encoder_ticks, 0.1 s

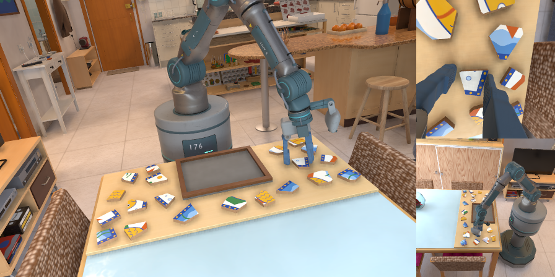R joints -28 38 105 14 29 39, 525 302 779, 7 17 -98, 37 91 19, 57. Torso joints 81. Base. Camera 1309 -118 1295, -89 12 -43, 19 98 -11
1724,2486,3240,2208,2377,2488,57,81,0,0,2048

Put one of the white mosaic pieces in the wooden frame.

1723,2486,3239,2207,2377,2490,46,81,0,0,2048
